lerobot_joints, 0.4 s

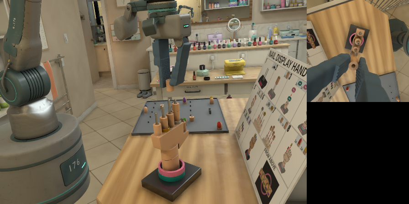R joints 12 19 92 1 70 -76, 552 -106 1142, -1 1 -100, -90 44 2, 17. Torso joints 190. Camera 688 -659 1291, -29 90 -33, 96 27 -10
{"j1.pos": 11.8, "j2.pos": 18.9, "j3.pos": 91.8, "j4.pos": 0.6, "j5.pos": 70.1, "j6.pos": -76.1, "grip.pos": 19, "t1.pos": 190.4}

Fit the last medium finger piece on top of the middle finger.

{"j1.pos": 12.8, "j2.pos": 19.2, "j3.pos": 94.1, "j4.pos": 0.6, "j5.pos": 67.5, "j6.pos": -77.1, "grip.pos": 0, "t1.pos": 190.4}
